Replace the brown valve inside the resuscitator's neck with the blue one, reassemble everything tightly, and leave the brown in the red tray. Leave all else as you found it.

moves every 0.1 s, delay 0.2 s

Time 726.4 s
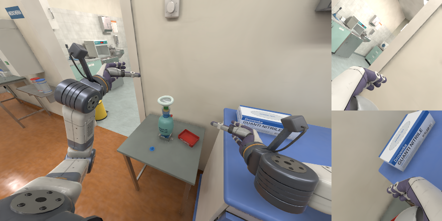C535 R557566327456519588587533537096t515488623i521606624m504606625r487607622l472604602e632549251 L466527365572509569568515428096t515512623i521394624m504394625r487393622l472396602e416604313 E523535

hold
R500498500 L500498500
R500494500e500494500 L500494500e500494500
R500488500e500487500 L500488500e500488499
R500481500e500481500 L500482500e500482499
R500477499e500478500 L500477500e500477502
R500473500e500476500 L500473500e500473505
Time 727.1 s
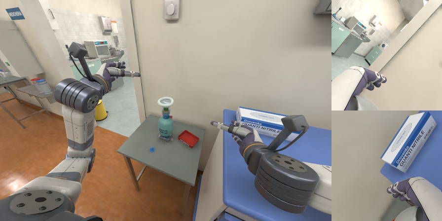C535 R557566327456519588587533537096t515488623i521606624m504606625r487607622l472604602e632549251 L466527365572509569568515428096t515512623i521394624m504394625r487393622l472396602e416605313 E523535

R500476500e500477500 L500475500e500475503
R500479500e500478500 L500478500e500479500
R500479500e500479500 L500479500e500479499
R500478500e500478500 L500479500e500479499
R500478500e500478500 L500478500e500478500
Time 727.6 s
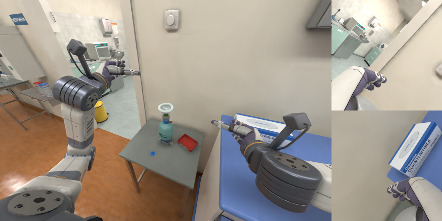C535 R557565327456519588587533537096t515488623i521606624m504606625r487607622l472604602e632549251 L466526365572509569568515428096t515512623i521394624m504394625r487393622l472396602e416603315 E523535

R500478500e500478500 L500478500e500478500
R500478500e500478500 L500478500e500478500
R500479500e500479500 L500479500e500479500
R500480500e500480500 L500480500e500480500
R500480500e500480500 L500480500e500480500
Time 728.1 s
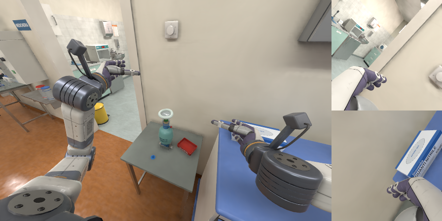C535 R557564327456519588587533537096t515488623i521606624m504606625r487607622l472604602e632549251 L466526365572509569568515428096t515512623i521394624m504394625r487393622l472396602e416603315 E523535

R500480500e500480500 L500480500e500480499
R500479500e500479500 L500479500e500479499
R500479500e500479500 L500479500e500479499
R500481500e500480500 L500481500e500482497
R500488500e500485501 L500488500e500488495
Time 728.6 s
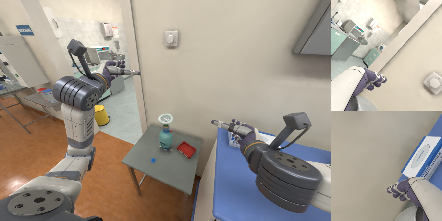C535 R557565327456519588587533537096t515488623i521606624m504606625r487607622l472604602e632549251 L466526365572509569568515428096t515512623i521394624m504394625r487393622l472396602e416604315 E523535

R500494500 L500494500e500494496
hold
hold
hold
B500502494
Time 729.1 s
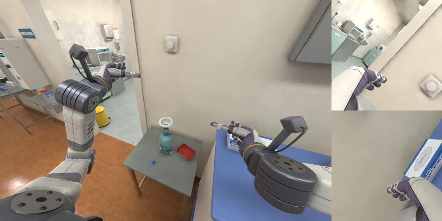C535 R557567327456519588587533537096t515488623i521606624m504606625r487607622l472604602e632549251 L466528365572509569568515428096t515512623i521394624m504394625r487393622l472396602e416604313 E523535

B500505482
B500510468
B500515454
B499518442
B498520435
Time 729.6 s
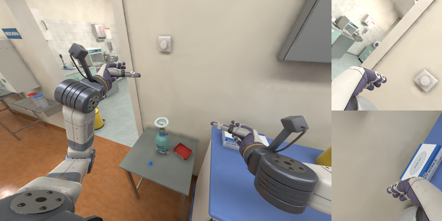C535 R557566327456519588587533537096t515488623i521606624m504606625r487607622l472604602e632549253 L466528365572509569568515428096t515512623i521394624m504394625r487393622l472396602e415604312 E523535

B497522430
B496522428
B495521430
B494520434
B493517442
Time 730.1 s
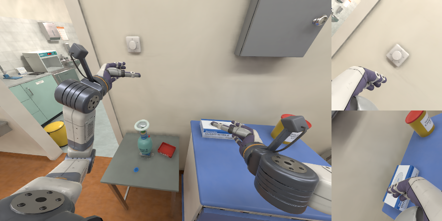C535 R557566327456519588587533537096t515488623i521606624m504606625r487607622l472604602e632549255 L466528365572509569568515428096t515512623i521394624m504394625r487393622l472396602e414604311 E523535

B494514451
B496510464
B497505479
hold
hold
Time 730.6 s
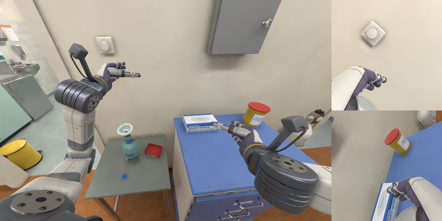C535 R557566327456519588587533537096t515488623i521606624m504606625r487607622l472604602e632549252 L466528365572509569568515428096t515512623i521394624m504394625r487393622l472396602e416604313 E523535

L500500500
hold
hold
hold
hold
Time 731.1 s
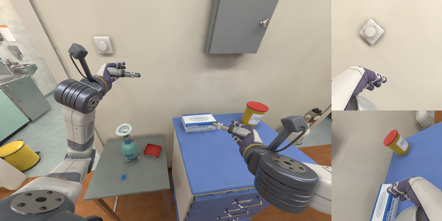C535 R557566327456519588587533537096t515488623i521606624m504606625r487607622l472604602e632549251 L466528365572509569568515428096t515512623i521394624m504394625r487393622l472396602e416604313 E523535

hold
E512507
E538521
E567536
E584545
E578542
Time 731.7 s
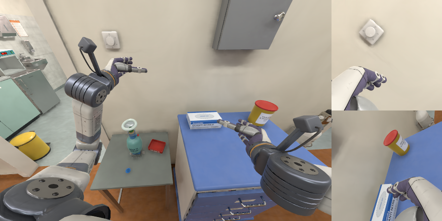C537 R566565323463519591590533529096t515488623i521606624m504606625r487607622l472604602e634548240 L478527369577509563561515422096t515512623i521394624m504394625r487393622l472396602e423603321 E528538

E552529
hold
hold
hold
hold
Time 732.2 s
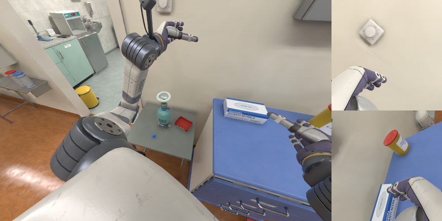C547 R592562301494519598594533500096t515488623i521606624m504606625r487607622l472604602e630544201 L523523372593509535534515407096t515512623i521394624m504394625r487393622l472396602e456600344 E546547

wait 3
Lt500503499i500496498m500498499
Lt500511495i500486493m500491496r500495498l500498499
Lt500518489i500481488m500485491r500489494l499493495
Lt504521485i500480486m500484489r500480487l498485488
Lt500514488i500486487m500485487r500484488l498483485
Lt501508493m500489491r500491492
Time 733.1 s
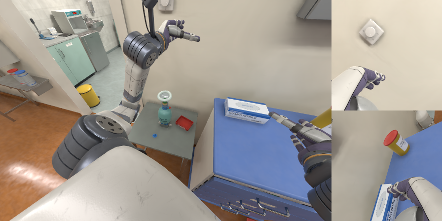C548 R592562300494519598594533499096t515488623i521606624m504606625r487607622l472604602e630544200 L523523372593509535533515407096t515522619i521385620m504386622r487389620l472394601e457600344 E546548

Lt497503497i500496496r500494494
Lt499501499m500497498l499496495
L499502501500501501500t499500499r500496497
L496512506499508503500
L492522511498516507500l500499499
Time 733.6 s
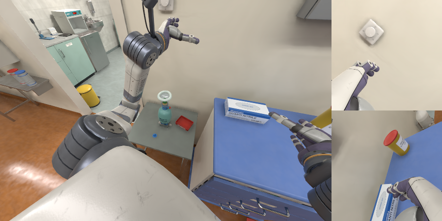C548 R592562300494519598594533499096t515488623i521606624m504606625r487607622l472604602e630544200 L523523372593509535533515407096t515536607i521370607m504370609r487371606l470377586e457600344 E546548

L490526514498525510500
L490524514499530512500
L491523513500533513500
L493522512501534513500e485488504
L495522512503533513500e493484510
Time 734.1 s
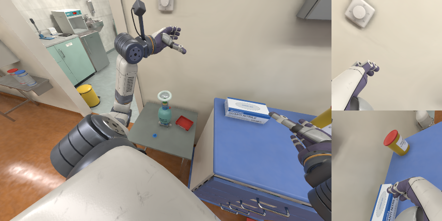C547 R592562300494519598594533499096t515488623i521606624m504606625r487607622l472604602e630544200 L521534376597523503499515401096t515536606i521370607m504369608r487369605l469375583e446604337 E546548

L496522511505533513500e498479515
L496523511507534512500
L495522511508534511500
L496523511510533510500
L496523510511533509500
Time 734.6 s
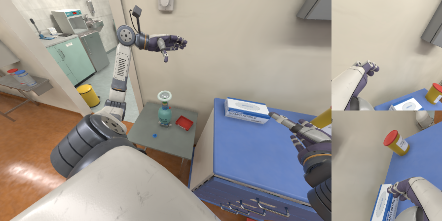C548 R592562300495519598594533499096t515488623i521606624m504606625r487607622l472604602e630544200 L516546380574546451440513421096t515536606i521370607m504369608r487369605l469375583e442596343 E546548

L497523509512533508500e513467520
L498523509513533507500e511463518
L497524508514533505500e512463516
L496523507513532503500e516467513
L497520506511527502500e512469510
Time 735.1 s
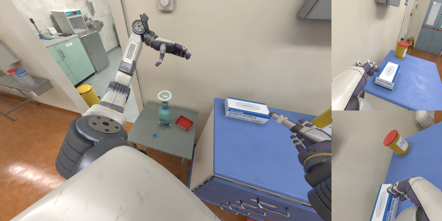C548 R592562300495519598594533499096t515488623i521606624m504606625r487607622l472604602e630544200 L513559384528566430405511472096t515536606i521370607m504369608r487369605l469375583e448578353 E546548

L498515504510522500500e504470507
L498514503509519500500e500469505
L497514503508518499500e500468504
L497515503508518499500e503468504
Re500500499 L497515503508518498500e507470503
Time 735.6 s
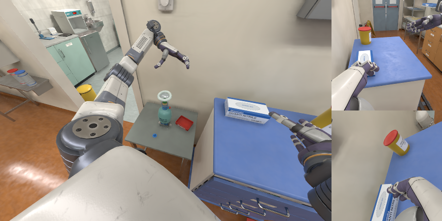C548 R592562300495519598594533499096t515488623i521606624m504606625r487607622l472604602e630544200 L510569387495579439403509521096t515536606i521370607m504369608r487369605l469375583e452562358 E546548

Re500499500 L498515503508519498500e510472502
Re501499500 L497517503508520497500e513473501
L496518503508522497500e515474501
L495519504509524496500e516478500
L494521504510528493500e513485500
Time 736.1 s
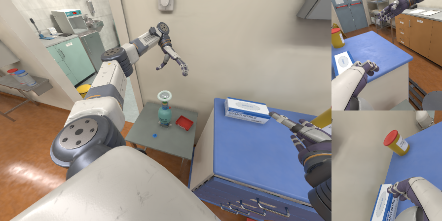C548 R592561300495519598594533499096t515488623i521606624m504606625r487607622l472604602e630544200 L508576389480587456416508553096t515536606i521370607m504369608r487369605l469375583e456546359 E546548

L493525504510532491500e510493500
L493526504509533490500e506498500
L493526504508533489500e502502501
L493526504506533488500e499504500
L492527504505534487500
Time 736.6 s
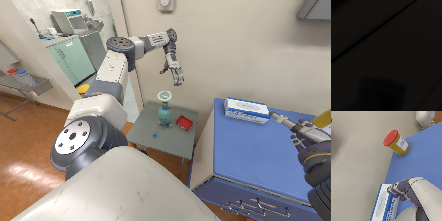C548 R592562300494519598594533499096t515488623i521606624m504606625r487607622l472604602e630544200 L505588392477596483454505589096t515536606i521370607m504369608r487369605l469375583e462540360 E546548

L493526505503532487500
L494527504502530488500
L495526503501523491500
L497522502500516494500
L499512501499507497500
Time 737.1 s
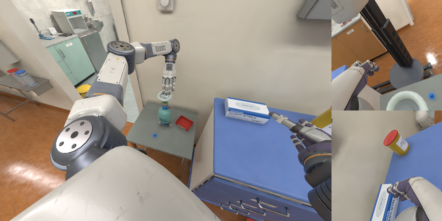C547 R592562300494519598594533499096t515488623i521606624m504606625r487607622l472604602e630544200 L502602395494600500511501599096t515536606i521370607m504369608r487369605l469375583e461543360 E546548

hold
L500500500
hold
Lt500499501i500501501m500502501r500502501l501501502
L500505500t500492508i500512510m500513510r500513510l503510511
L500514500t500488510e502503500
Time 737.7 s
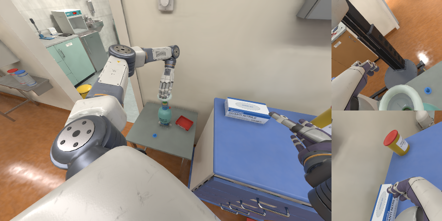C547 R592562300494519598594533499096t515488623i521606624m504606625r487607622l472604602e630544200 L501608396500600500525501597096t515536606i521370607m504369608r487369605l469375583e460546360 E546548

L500522500i500513510m500512510r500512509l502510510e504504500
L500526500t500492505i500514509m500512508r500512508l500511509e504509500
L500525499t500495503i500513508m500512507r500511507l500511508e503510500
L500518500t500496502i500514506m500513505r500511505l500510507
L500510500t500496502i500515503m500513502r500512502l501511506
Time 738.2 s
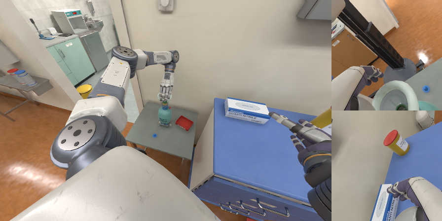C547 R592562300494519598594533499096t515488623i521606624m504606625r487607622l472604602e630544200 L501616396500600500524501597096t515524616i521385619m504384620r487384616l472387596e462548360 E546548

L500505500t500496503i500501500m500511501r500511501
Lt500498500i500502500m500501500r500506500l500504502
Lt500490503i500504502m500499501
Lt500483504i499515504m500501501
Lt500481505i499516504m500504501
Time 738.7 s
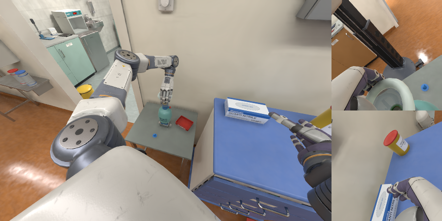C547 R592562300494519598594533499096t515488623i521606624m504606625r487607622l472604602e630544201 L501621396500600500524500597096t515520619i521395624m504402625r487401621l472402605e463551361 E546548

L501500500501495500500i499521504m500507500r500502500l500502501
L501500500501487500500t499483503i499523504r500503500
L500501500499473500500i499522504m500506499l500502501
L499501500499457500500
L499501500499448499500m500506500r500505501e460500494
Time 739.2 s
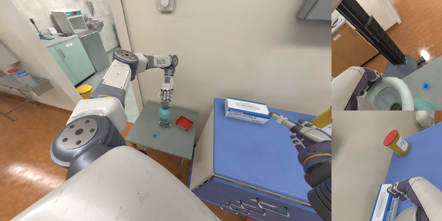C547 R592562300494519598594533499096t515488623i521606624m504606625r487607622l472604602e630544200 L501621396500600501516499599096t516514622i522394624m504403626r487403621l472403606e461551360 E546548

L499501500499444499500
L499501500498444499500
L499501500498444499500
L499501500499444499500t498486502i498522505
L500501500499443498500
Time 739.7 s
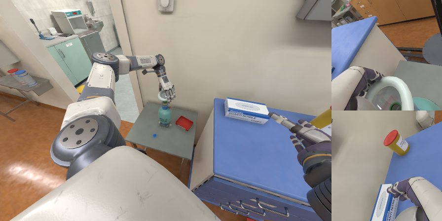C547 R592562300494519598594533499096t515488623i521606624m504606625r487607622l472604602e630544200 L501621396499600502434498575096t516513622i522395624m504403625r487404622l472403606e441551356 E546548

L500502500499447498500
L500502500500454498500t498487501i499523504r501503500
L500502500500459498500
L500502500500462498500
L501502500500465499500
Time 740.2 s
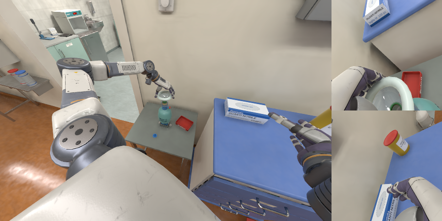C547 R592562300494519598594533499096t515488623i521606624m504606625r487607622l472604602e631544201 L501621396498600500400498493096t516514622i522394624m504403626r487405622l472403606e419551345 E546548

L501501500501465499500
L501501501501465499500t497488502i498521504r501501500
L500501501501464499500
L500501501501463499500
L500501501501460499500t498488502i498523504r500502501
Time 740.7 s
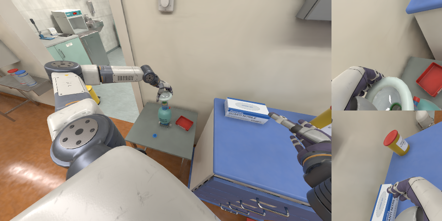C547 R592562300494519598594533499096t515488623i521606624m504606625r487607622l472604602e630544201 L501621395499600499425499434096t515513622i522396624m504404626r488405621l472403606e414552341 E546548

Re499500500 L500502501501453500500e522496516
L500502502501447500500
Re500500499 L500502502502445501500t500488502i498521504r501503500e541492525
L500502502501444501500
L499501501501443501500
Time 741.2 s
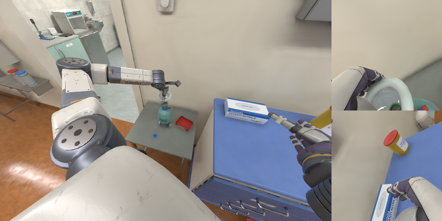C547 R592562300495519598594533499096t515488623i521606624m504606625r487607622l472604602e630544201 L501621396501600498492498400096t514515622i522396624m504404626r487405622l472403606e422551347 E546548

L499502501501443501500t500487502i498523504
L499502500501443502500e550499516
L499502500500443502500
L500502500500443502500
L500502500500452502500
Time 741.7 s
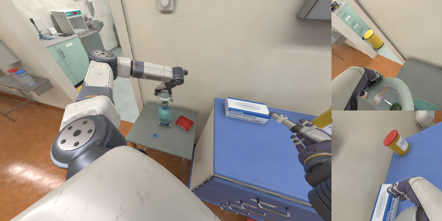C547 R592562300495519598594533499096t515488623i521606624m504606625r487607622l472604602e630543200 L501620396502600499579498439096t515515622i521396624m504404626r488405622l472403606e445548357 E546548

L500502500500473502500
L499502500500491502500
hold
hold
L500502500500501502500t499489502i499519504m501504501r500501500
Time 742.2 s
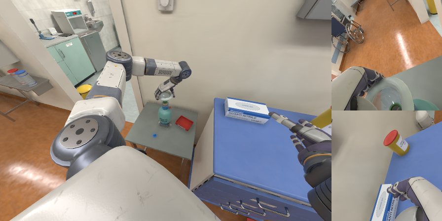C547 R592562300494519598594533499096t515488623i521606624m504606625r487607622l472604602e630543200 L501620396501600500600499499096t515515622i521396624m504404626r488406622l472403606e456551360 E546548

L500502500500502502500t500496501i499508502m500502500
L499501500500503501500t500501500i500499500m500499500r500499500l500499500
L499501500499505501500t500503499i500498500m500497500r500497500l500498499
L499501501499511502500t499504497i500497499m500495500r500495500l500496498e497496500
L500501501500519502500t499509494i500487491m500478492r500477493l500486492
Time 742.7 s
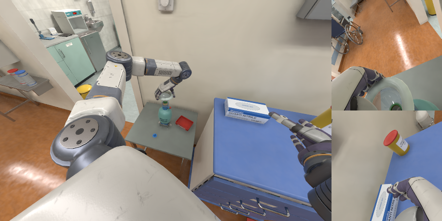C547 R592562300494519598594533499096t515488623i521606624m504606625r487607622l472604602e630543200 L501620396501600500600499497096t516516621i521394624m504404626r487405622l472403606e456551360 E546548

L500501500501534501500t498517486i500481487m500480491r500476490l500478484
L500500500500547500500t498513490i500486489m500482491l500483487
L499499499500553500500t499502498i500496497e463493490
L499499500500555500500t500495504i500503502m500497498l500498498
L500500500500555500500r500499500
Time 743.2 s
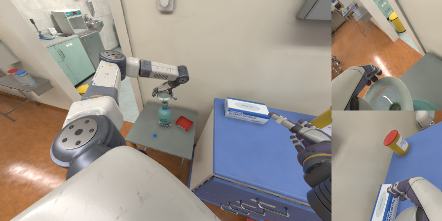C548 R592562300494519598594533499096t515488623i521606624m504606625r487607622l472604602e630544200 L501621396500600500587500451096t515533610i521376612m504382618r487381613l472384593e448550358 E546548

L500500500500555499500t500497502
L500500500500555499500t500499500i500501501
L499500500500554499500
L499500500500550499500
L499500500500544499500
